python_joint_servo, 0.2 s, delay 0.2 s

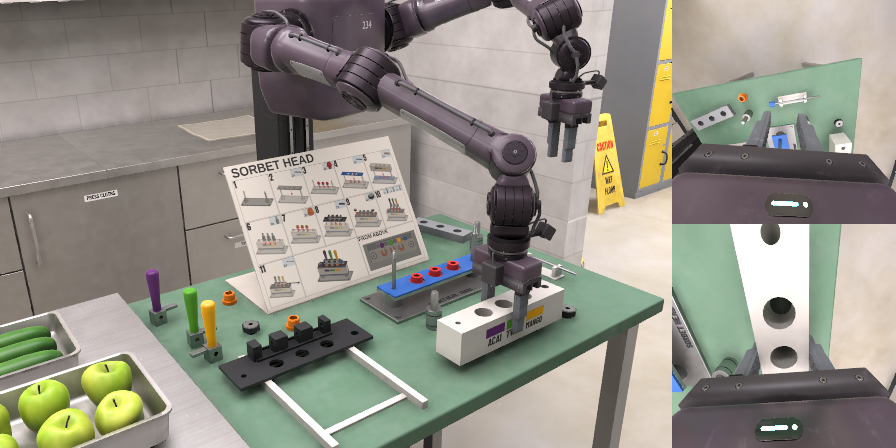R joints 83 10 -132 30 -59 31 -133, 651 -243 51, 0 0 -100, 97 -26 0, 56. L joints 113 20 -120 76 -74 25 24, 579 137 252, 0 0 -100, 86 -50 0, 36. Torso joints 850. Base. Camera 1071 -1172 604, -61 71 -36, 77 64 -2
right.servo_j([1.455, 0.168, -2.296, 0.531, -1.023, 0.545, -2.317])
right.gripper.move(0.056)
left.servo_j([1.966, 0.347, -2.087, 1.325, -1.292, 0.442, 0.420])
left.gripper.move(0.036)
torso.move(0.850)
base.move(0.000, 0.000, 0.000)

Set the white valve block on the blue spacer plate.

right.servo_j([1.623, 0.462, -2.027, 1.127, -1.187, 0.221, -2.184])
right.gripper.move(0.042)
left.servo_j([1.963, 0.350, -2.087, 1.329, -1.288, 0.437, 0.422])
torso.move(0.853)
base.move(0.000, 0.000, 0.001)
